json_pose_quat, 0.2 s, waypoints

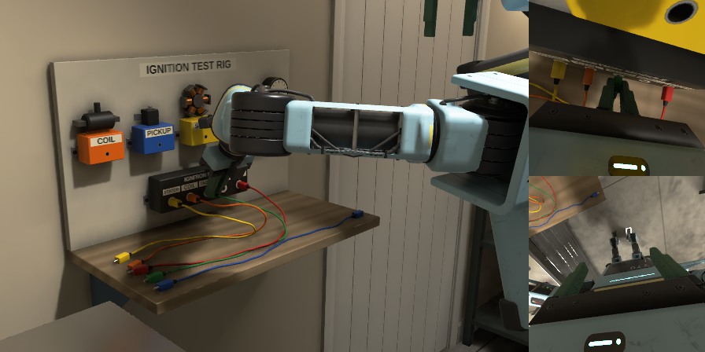R 293 20 1355, 1 0 -100, 0 -100 0, 110. L 609 385 1008, 53 8 -84, 15 -99 0, 12. Camera -469 1021 1383, 78 -56 -26, -58 -81 0
{"right": {"position": [0.293, 0.020, 1.355], "rotation": [0.000, -1.000, 0.000, -0.003], "gripper": 0.110}, "left": {"position": [0.609, 0.385, 1.008], "rotation": [0.021, -0.957, -0.074, -0.278], "gripper": 0.012}}

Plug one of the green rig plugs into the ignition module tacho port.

{"right": {"position": [0.298, 0.020, 1.354], "rotation": [0.000, -1.000, 0.000, 0.000]}, "left": {"position": [0.633, 0.390, 1.008], "rotation": [0.021, -0.953, -0.073, -0.293], "gripper": 0.000}}
